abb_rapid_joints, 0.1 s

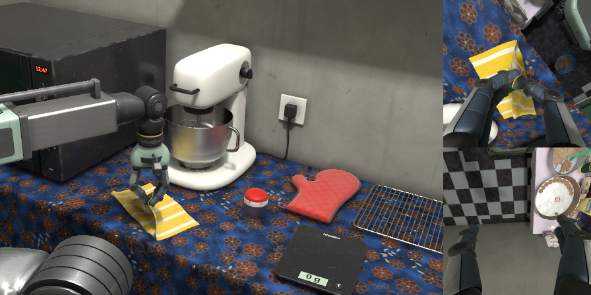R joints -19 102 255 0 -102 -71, 672 50 994, 0 0 -100, 0 100 0, 126, tips 0 -75 146, 12 74 147, -12 74 147. L joints 69 89 164 0 -89 -24, 260 716 844, 0 0 -100, -71 -71 0, 0, tips 0 8 146, 12 -4 146, -12 -4 146. Torso joints 580. Camera 877 -154 1485, -40 81 -43, 88 47 6
T_ROB_R: MoveAbsJ [-19.5,102.4,255.2,0.0,-102.4,-70.6], vmax, fine, tool0;
T_ROB_R: g_MoveTo 126.1;
T_ROB_R: Set_thumb [0.0,-74.9,145.6];
T_ROB_R: Set_index [11.5,73.6,146.7];
T_ROB_R: Set_middle [-11.5,73.6,146.7];
T_ROB_L: MoveAbsJ [68.9,89.5,163.8,-0.2,-89.5,-23.8], vmax, fine, tool0;
T_ROB_L: g_MoveTo 0.0;
T_ROB_L: Set_thumb [0.0,8.0,145.6];
T_ROB_L: Set_index [11.5,-3.9,146.5];
T_ROB_L: Set_middle [-11.5,-3.7,146.3];
Set_torso [579.8];

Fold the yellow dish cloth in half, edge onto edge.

T_ROB_L: MoveAbsJ [67.1,89.5,207.4,-0.2,-89.4,-30.3], vmax, fine, tool0;
T_ROB_L: Set_thumb [0.0,2.1,142.9];
T_ROB_L: Set_index [11.5,0.2,145.0];
T_ROB_L: Set_middle [-11.5,-0.2,145.0];
